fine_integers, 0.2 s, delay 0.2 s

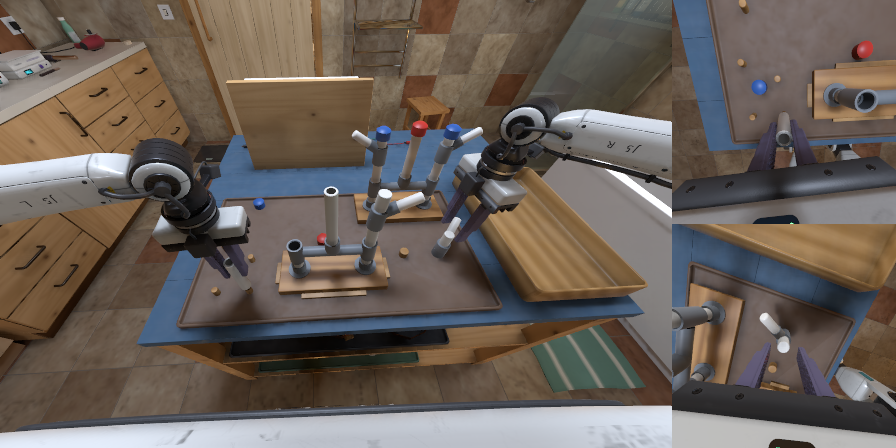R 483 -303 122, -2 5 -100, -98 -20 1, 49. L 387 205 116, 0 0 -100, 11 -99 0, 24. Base. Head -2 50. Camera 147 -2 546, 64 -2 -77, -3 -100 0
48266,-30289,12155,-24077,19717,673,4881,38701,20527,11624,31361,1789,56,2420,0,0,0,-325,8716

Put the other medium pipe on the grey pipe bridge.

48261,-30290,12158,-24077,19716,672,4881,40027,17076,19584,31247,3217,-41,32,-3,1,0,-322,8712
